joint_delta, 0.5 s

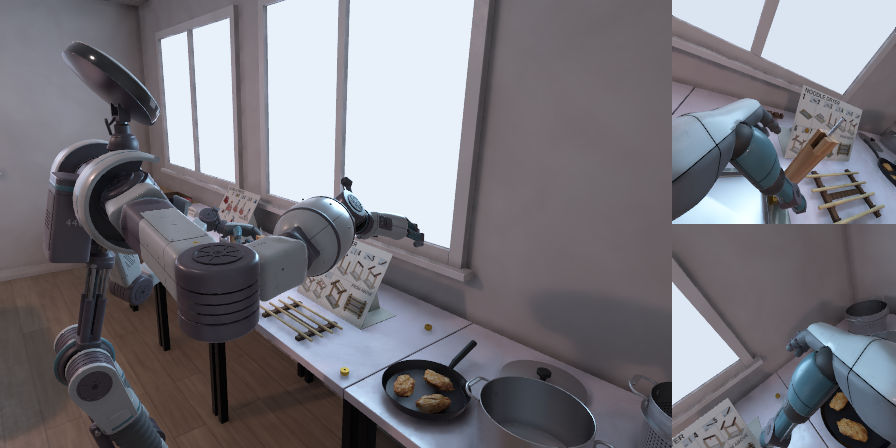R joints 133 98 -120 128 -135 41 -64, 616 -439 1238, 59 58 -56, 70 -71 0, 119, tips 22 -21 148, 30 137 149, 6 137 151. L joints 21 20 25 100 74 -84 11, 624 352 995, 3 -85 -53, -100 -2 -2, 80, tips 22 11 153, 22 -125 154, 8 -54 93. Torso joints 547. Base. Camera -235 -1228 1577, 62 74 -26, 77 -63 3

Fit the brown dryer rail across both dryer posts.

R500500500500500500500499t500500500i500501500 L509499492549434571445469t499479501i499523498m500500500
